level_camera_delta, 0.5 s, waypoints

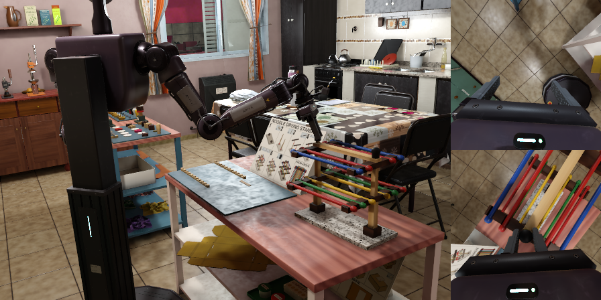R 326 402 1550, 34 93 -15, -34 -3 -94, 28. L -764 544 2095, -4 99 15, 93 9 -35, 110. Base. Camera 725, -1 27 96, 100 5 0

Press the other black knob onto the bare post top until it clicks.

R500511501500500499473 L500500500500500500500
